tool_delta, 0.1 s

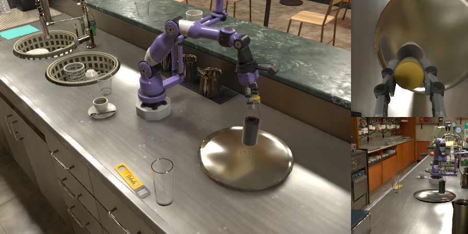R 241 623 976, 24 95 -18, -59 0 -81, 29. Camera 820, -2 57 82, 100 3 0

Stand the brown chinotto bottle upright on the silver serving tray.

R500501499500500500490
